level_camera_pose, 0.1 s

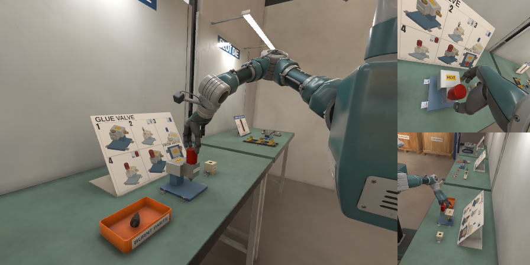R -15 165 619, -1 100 0, -42 0 91, 62, tips 15 9 124, 24 85 125, 7 85 125, -10 41 64, -22 40 58. Base. Camera 339, 1 18 98, 100 -5 0
R496541405499600500458500591062t500500500i500500500m500500500r500500500l500500500 B500500500

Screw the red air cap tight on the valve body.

R500533406499600500458500591066t500497500i500503500m500503500r500500501
